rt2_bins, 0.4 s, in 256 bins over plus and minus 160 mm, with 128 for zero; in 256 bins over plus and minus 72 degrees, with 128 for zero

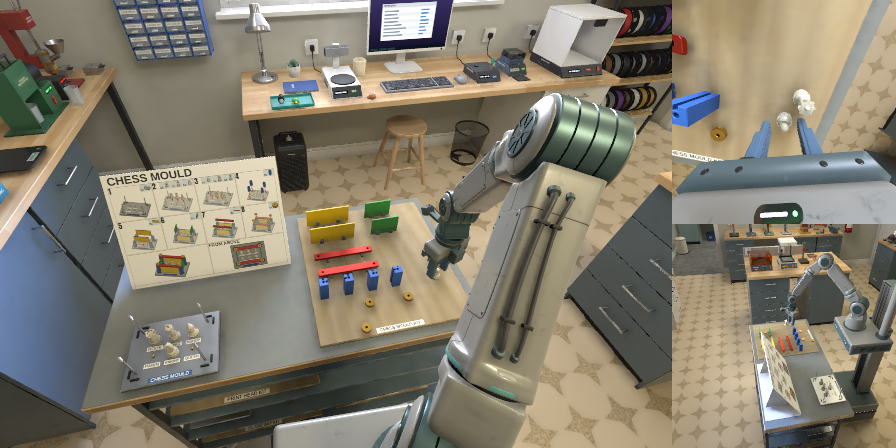R 492 -207 41, 0 0 -100, 40 -92 0, 37. Base. Camera 4 138 747, 70 -10 -71, -15 -99 0

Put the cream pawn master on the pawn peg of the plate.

0 128 128 116 128 128 128 169 128 128 128
